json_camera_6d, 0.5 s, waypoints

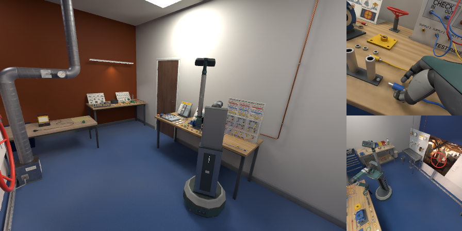R 593 328 2194, -31 77 56, 79 -11 60, 14, tips 15 27 124, 15 67 125, 7 44 74. Base. Camera 1711, 5 -96 -28
{"arm": {"position": [0.593, 0.328, 2.194], "rotation": [-0.520, -0.634, 0.573, 0.794, -0.112, 0.597], "gripper": 0.014, "thumb": [0.015, 0.027, 0.124], "index": [0.015, 0.067, 0.125], "middle": [0.007, 0.044, 0.074]}, "base": [0.000, 0.000, 0.000]}

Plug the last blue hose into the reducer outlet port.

{"arm": {"position": [0.594, 0.340, 2.198], "rotation": [-0.521, -0.633, 0.572, 0.793, -0.112, 0.598], "gripper": 0.012, "thumb": [0.015, 0.029, 0.124], "index": [0.015, 0.065, 0.125], "middle": [0.007, 0.043, 0.073]}, "base": [0.000, 0.000, 0.000]}
